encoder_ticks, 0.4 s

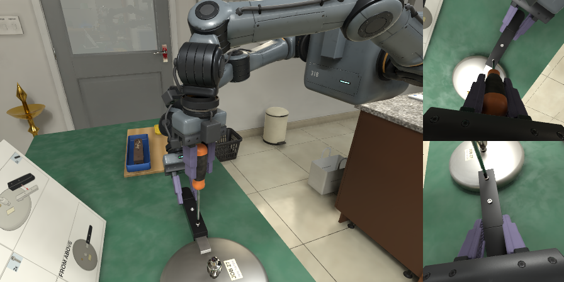R joints 81 -8 -95 26 -47 32 -130, 665 131 54, 8 70 -71, 99 -11 0, 33. L joints 116 9 -140 50 -68 47 -128, 669 227 207, 5 0 -100, -98 -22 -5, 30. Torso joints 393. Base. Camera 827 649 499, -36 -81 -45, -91 41 0
2964,1962,969,2347,1509,2408,565,33,3371,2145,453,2616,1271,2582,597,30,393,0,0,2048

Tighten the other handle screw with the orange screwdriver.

2964,1959,966,2341,1511,2413,567,1,3344,2152,532,2558,1180,2532,881,0,393,0,0,2048
